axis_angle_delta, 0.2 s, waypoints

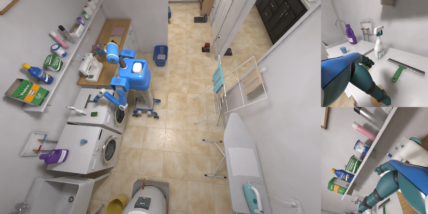R 554 -264 1300, 23 96 15, 96 -20 -21, 96, tips 15 -12 123, 21 106 124, 4 106 125. L 527 273 1025, 50 -27 -82, -47 -88 0, 96, tips 16 12 123, 21 -106 124, 4 -106 126. Base. Camera -524 886 2363, 8 -38 -92, -99 -10 -5

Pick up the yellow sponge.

right position: 0.0 0.0 0.0; rotation: -0.25 -0.96 -0.08 0.1
left position: 2.9 9.6 -1.7; rotation: 0.01 -0.04 1.00 19.9; gripper: 8.4; thumb: 0.0 -0.9 0.2; index: 0.0 0.9 0.2; middle: 0.0 0.9 0.0
base: 0.0 0.0 0.0
